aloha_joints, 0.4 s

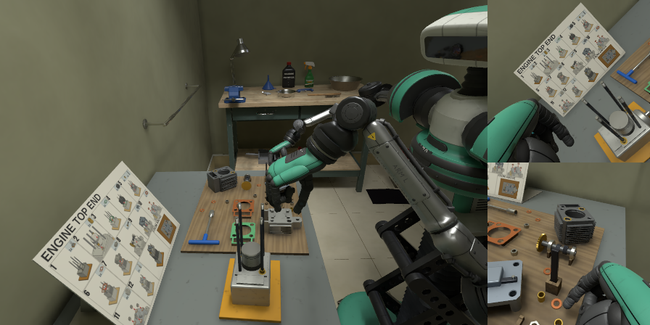R joints 28 82 -47 86 131 -32 -22, 479 -411 48, 0 50 -87, 100 3 1, 11, tips 15 28 124, 16 65 126, 6 44 74, -10 40 66, -21 39 60. L joints 58 49 -23 113 58 -101 25, 506 247 317, -1 1 -100, -98 18 1, 12, tips 15 -28 124, 15 -65 125, 7 -44 74, -9 -40 66, -21 -39 59. Torso joints 277. Base. Camera 559 709 646, 6 -89 -44, -100 -4 -4
[1.016, 0.850, -0.397, 1.969, 1.009, -1.756, 0.443, 0.12, 0.015, -0.028, 0.124, 0.015, -0.065, 0.125, 0.007, -0.044, 0.074, -0.009, -0.040, 0.066, -0.021, -0.039, 0.059, 0.484, 1.434, -0.823, 1.509, 2.280, -0.563, -0.391, 0.12, 0.015, 0.028, 0.124, 0.016, 0.065, 0.126, 0.006, 0.044, 0.074, -0.010, 0.040, 0.066, -0.021, 0.039, 0.060, 0.277, 0.000, 0.000, 0.000]

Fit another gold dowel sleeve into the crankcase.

[1.015, 0.851, -0.396, 1.970, 1.010, -1.755, 0.443, 0.12, 0.015, -0.028, 0.124, 0.015, -0.065, 0.125, 0.006, -0.044, 0.074, -0.010, -0.040, 0.066, -0.022, -0.040, 0.059, 0.458, 1.390, -0.826, 1.476, 2.291, -0.548, -0.431, 0.12, 0.014, 0.028, 0.124, 0.015, 0.065, 0.126, 0.006, 0.044, 0.075, -0.011, 0.040, 0.066, -0.021, 0.039, 0.060, 0.277, 0.000, 0.000, 0.000]
